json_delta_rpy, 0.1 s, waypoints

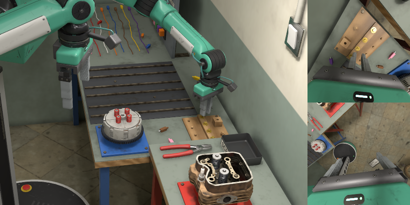R 395 -424 502, 0 0 -100, 0 -100 0, 110. L 664 187 76, -1 -1 -100, -60 -80 1, 16. Base. Camera 728 -1354 1138, -14 82 -56, 98 20 5

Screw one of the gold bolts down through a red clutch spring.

{"right": {"position": {"x": -0.4, "y": 0.7, "z": 0.3}, "rotation": {"roll": 0.0, "pitch": -0.1, "yaw": 0.0}}, "left": {"position": {"x": 7.4, "y": 2.6, "z": -15.9}, "rotation": {"roll": 0.1, "pitch": -0.5, "yaw": 0.7}}, "base": {"forward": 0.1, "left": -0.8, "turn_left": 0.0}}
